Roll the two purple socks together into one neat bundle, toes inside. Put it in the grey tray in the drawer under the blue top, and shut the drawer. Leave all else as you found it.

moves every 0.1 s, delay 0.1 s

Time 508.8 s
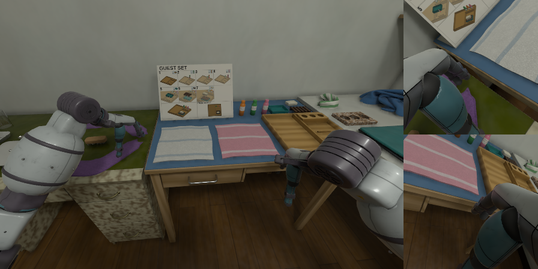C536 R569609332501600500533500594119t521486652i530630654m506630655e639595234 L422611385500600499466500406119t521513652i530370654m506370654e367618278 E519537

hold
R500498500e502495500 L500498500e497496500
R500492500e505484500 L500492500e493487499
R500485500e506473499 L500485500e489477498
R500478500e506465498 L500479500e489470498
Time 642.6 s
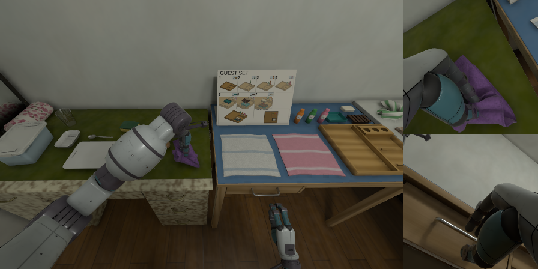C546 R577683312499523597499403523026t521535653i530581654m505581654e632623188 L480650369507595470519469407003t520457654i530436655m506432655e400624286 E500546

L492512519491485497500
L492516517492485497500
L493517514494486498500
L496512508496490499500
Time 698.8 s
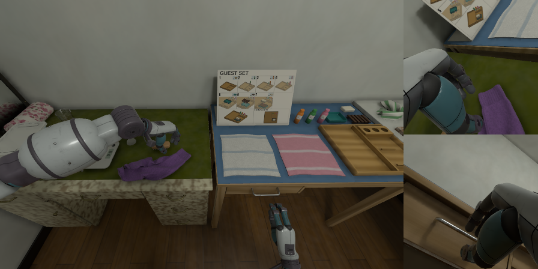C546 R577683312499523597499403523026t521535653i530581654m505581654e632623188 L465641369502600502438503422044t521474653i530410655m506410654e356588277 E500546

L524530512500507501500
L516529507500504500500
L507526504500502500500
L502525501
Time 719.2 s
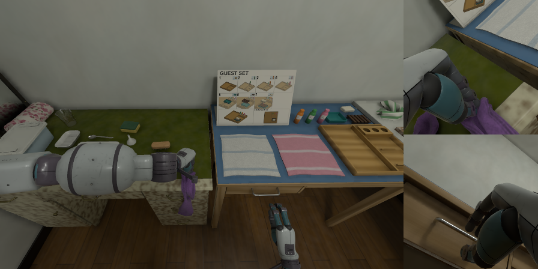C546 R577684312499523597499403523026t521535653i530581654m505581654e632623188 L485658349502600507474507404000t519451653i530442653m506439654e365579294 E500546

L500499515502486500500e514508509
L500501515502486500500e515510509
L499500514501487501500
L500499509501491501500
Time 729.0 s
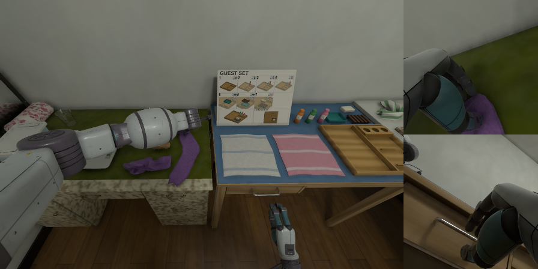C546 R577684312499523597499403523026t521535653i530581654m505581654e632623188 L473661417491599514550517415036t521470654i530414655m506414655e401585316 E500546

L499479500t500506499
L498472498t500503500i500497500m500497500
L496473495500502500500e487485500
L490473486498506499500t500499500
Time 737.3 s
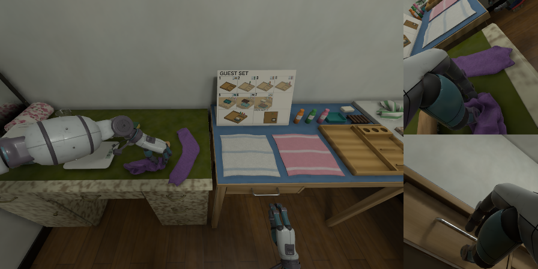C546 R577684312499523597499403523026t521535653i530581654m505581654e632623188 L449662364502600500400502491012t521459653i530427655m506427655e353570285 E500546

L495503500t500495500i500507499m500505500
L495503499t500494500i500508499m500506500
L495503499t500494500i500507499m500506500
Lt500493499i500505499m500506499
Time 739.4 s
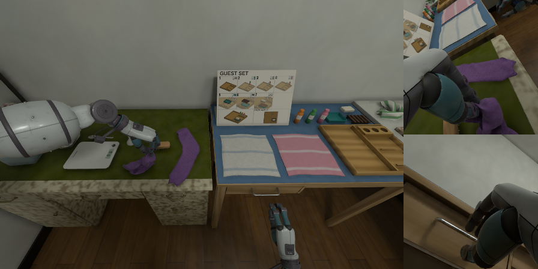C546 R577684312499523597499403523026t521535653i530581654m505581654e632623188 L441640362500600500401500483000t520454654i530438655m506438654e345560278 E500546

L491462496500492500500
L491463496500492500500e489482485
L492463496499492500500e490482486
L494462495499491500500e491483487
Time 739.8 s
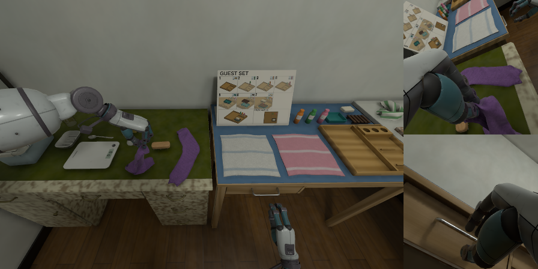C546 R577684312499523597499403523026t521535653i530581654m505581654e632624188 L437625361500600501404500472000t520454654i530438655m506438654e341553272 E500546

L497462494499490500500e492486487
L502462494499489501500e495486492
L507462493499488501500e497486495
L511464492499488502500e498488497
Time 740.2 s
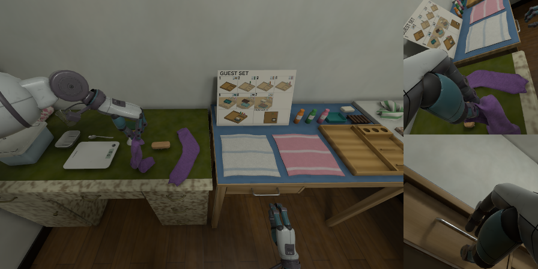C546 R577684312499523597499403523026t521535653i530581654m505581654e632623188 L437609358499600499409499458000t520454654i530438655m506438654e337547267 E500546

L513464492498488502500e500488501
L513465492498487502500e501486503
L513465492498487502500e502486505
L514464492499487502500e503486506
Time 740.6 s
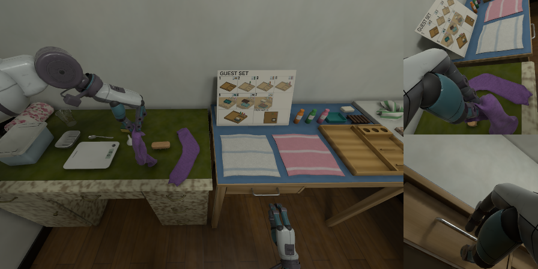C546 R577684312499523597499403523026t521535653i530581654m505581654e632623188 L441594355497600497418495443000t520454654i530438655m506438654e337541266 E500546

L514464492499487502500
L514464493498487502500
L514465493498487502500
L513467493498488502500
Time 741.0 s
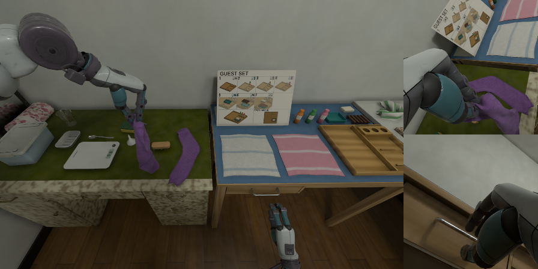C546 R577684312499523597499403523026t521535653i530581654m505581654e632624188 L447580352495600494430492429000t520454654i530438655m506438654e338536269 E500546

L508478495499493502500
hold
hold
L499501500500500500500
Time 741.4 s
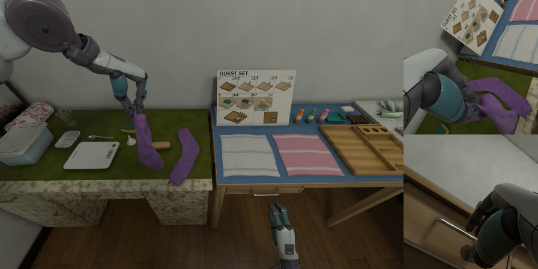C546 R577684312499523597499403523026t521535653i530581654m505581654e631624188 L450573350493599492437490423000t520454654i530438655m506438654e340533273 E500546

L500500500
hold
hold
hold
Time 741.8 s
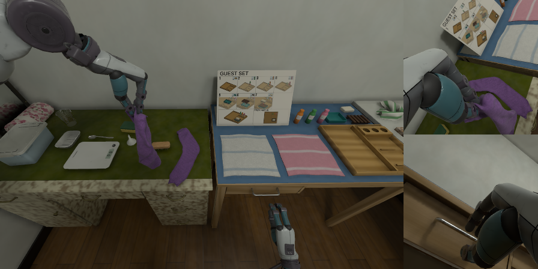C546 R577684312499523597499403523026t521535653i530581654m505581654e632624188 L450573350493599492437490423000t520454654i530438655m506438654e340533273 E500546

hold
hold
hold
hold
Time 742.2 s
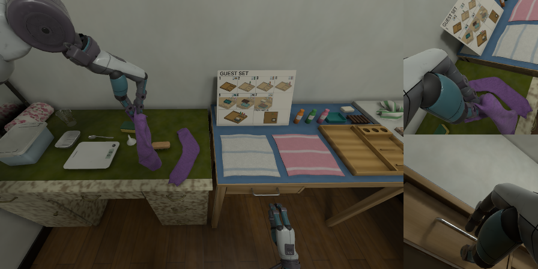C546 R577684312499523597499403523026t521535653i530581654m505581654e632624188 L450573350493599492437490423000t520454654i530438655m506438654e340533273 E500546

hold
hold
hold
hold
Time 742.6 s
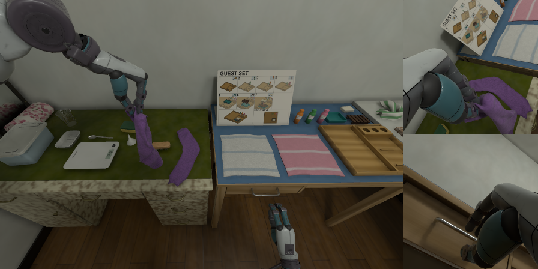C546 R577684312499523597499403523026t521535653i530581654m505581654e632624188 L450573350493599492437490423000t520454654i530438655m506438654e340533273 E500546

hold
hold
hold
hold
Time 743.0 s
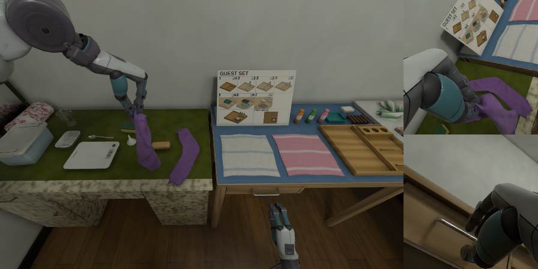C546 R577684312499523597499403523026t521535653i530581654m505581654e632624188 L450573350493599492437490423000t520454654i530438655m506438654e340533273 E500546

hold
hold
hold
hold
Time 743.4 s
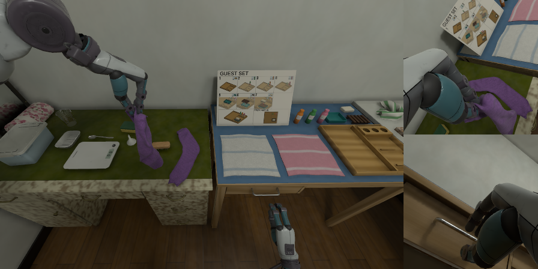C546 R577684312499523597499403523026t521535653i530581654m505581654e632624188 L450573350493599492437490423000t520454654i530438655m506438654e340533273 E500546

hold
hold
hold
hold
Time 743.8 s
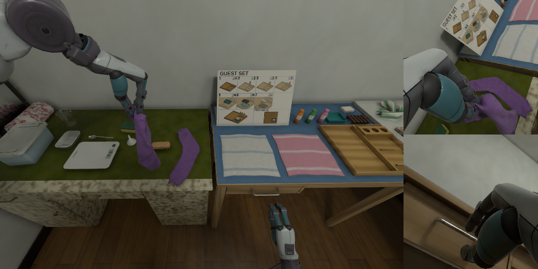C546 R577684312499523597499403523026t521535653i530581654m505581654e632624188 L450573350493599492437490423000t520454654i530438655m506438654e340533273 E500546

hold
hold
hold
hold
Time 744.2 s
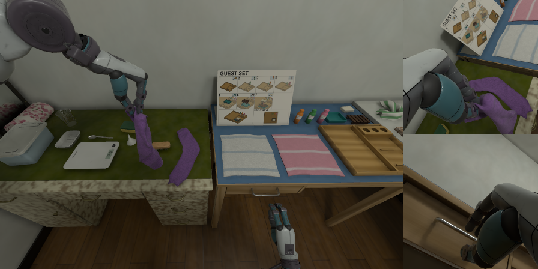C546 R577684312499523597499403523026t521535653i530581654m505581654e632624188 L450573350493599492437490423000t520454654i530438655m506438654e340533273 E500546

hold
hold
hold
hold
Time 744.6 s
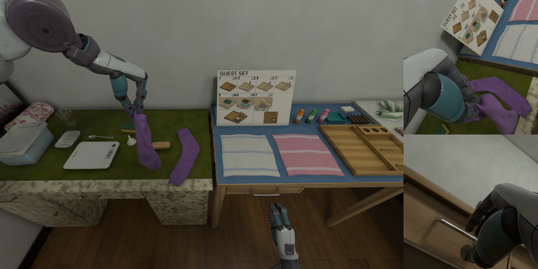C546 R577684312499523597499403523026t521535653i530581654m505581654e632624188 L450573350493599492437490423000t520454654i530438655m506438654e340533273 E500546

hold
hold
hold
hold
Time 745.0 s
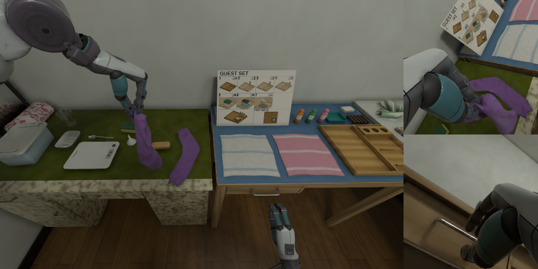C546 R577684312499523597499403523026t521535653i530581654m505581654e632624188 L450573350493599492437490423000t520454654i530438655m506438654e340533273 E500546

hold
L501501502500493500500e501497502
L502502504499487500500
L503502505499483500500
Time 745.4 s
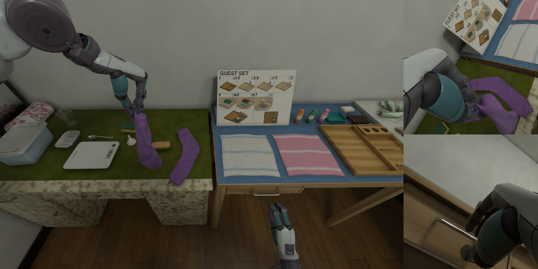C546 R577683312499523597499403523026t521535653i530581654m505581654e632623188 L450572350494599491442489420000t520454654i530438655m506438654e341531273 E500546

L504501505500483500500
L503502505500483501500
L502502505500484501500e507494510
L503502505499484500500e507492510
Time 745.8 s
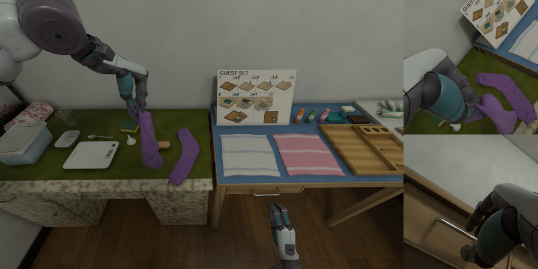C546 R577683312499523597499403523026t521535653i530581654m505581654e632623188 L451573352496599489462488408000t520454654i530438655m506438654e343531276 E500546

L503502505499484500500e506495510
L503503505499483501500
L502501505500483501500
L503502505500483501500
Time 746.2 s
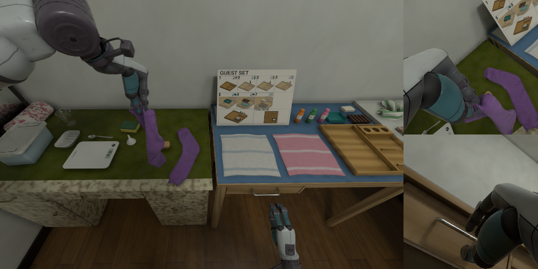C546 R577683312499523597499403523026t521535653i530581654m505581654e632623188 L452574354499599487485487402000t520454654i530438655m506438654e345528280 E500546

L502503505500484501500
L501504504500484501500
L499506504499484500500
L497509503499483500500e507499509
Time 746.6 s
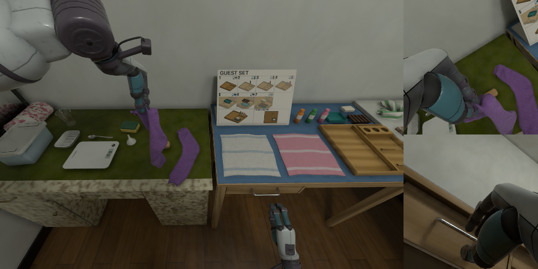C546 R577683312499523597499403523026t521535653i530581654m505581654e632623188 L453575355501599486508486401000t520453654i530438655m506438654e349528285 E500546

L495512503500483501500e506500508
L494514502501484501500e505500506
L493517502500484501500t506463484
L488519503500486500500
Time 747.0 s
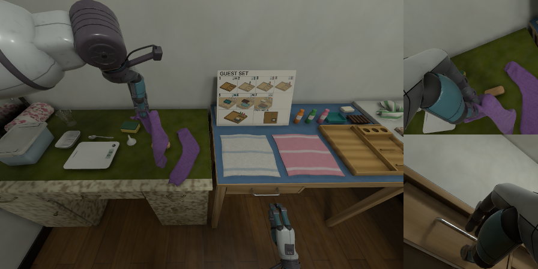C546 R577684312499523597499403523026t521535653i530581654m505581654e632624188 L451581357504599487530486406000t519453654i530438655m506438654e351529289 E500546

L482522505501489500500
L476525505501494501500
L474525505
L474524506501499501500
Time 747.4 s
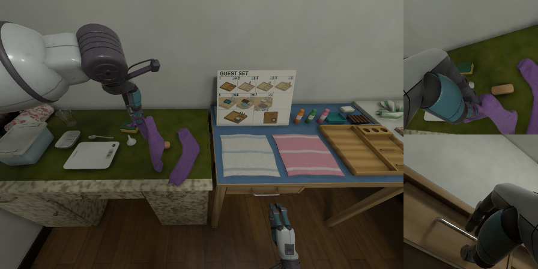C546 R577684312499523597499403523026t521535653i530581654m505581654e632624188 L444590359506599488543487411000t519453654i530438655m506438654e350533287 E500546

L475524506e489508484
L475524506502500501500e487507482
L475524506e489508483
L475525506501501500500e488510482
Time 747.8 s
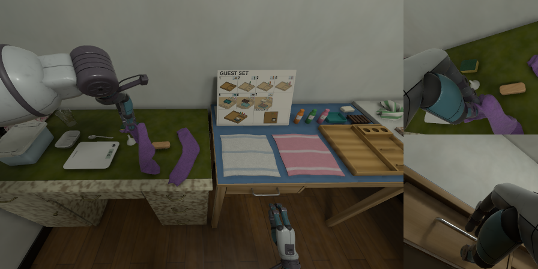C546 R577684312499524597499403524026t521535653i530581654m505581654e632623188 L433600361505599490543489410000t519453654i530438655m506438654e345536280 E500546

L475525506502501500500e489509482
L477528505502502501500e491510484
L479527504502503501500e492509485
L479529504501503501500e493507487
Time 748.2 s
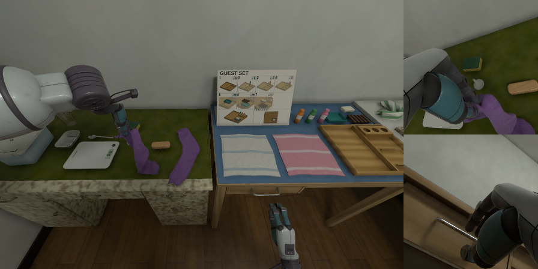C546 R577684312499523597499403523026t521535653i530581654m505581654e632624188 L424611364504600491541490409000t519453654i530438655m506438654e341541274 E500546

L479530504501503500500
L479528504502503500500
L481529504502504500500
L485531503502505500500
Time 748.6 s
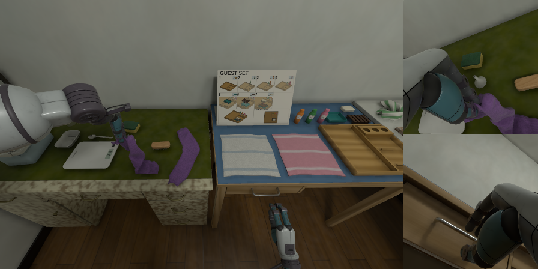C546 R577683312499523597499403523026t521535653i530581654m505581654e632623188 L415622366503600492537492407000t519453654i530438655m506438654e338543269 E500546

L491532503502506500500
L498534502502508501500
L503534502502509501500e502509502
L506533502503509500500e503507504
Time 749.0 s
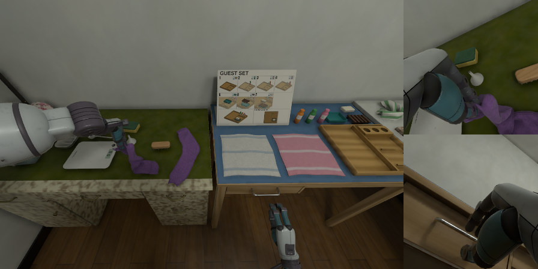C546 R577683312499523597499403523026t521535653i530581654m505581654e632623188 L412635367501600494527494404000t519453654i530438655m506438654e337548266 E500546

L507531502503509500500
L508531500503508500500
L510528500503507500500
L511527500503506500500
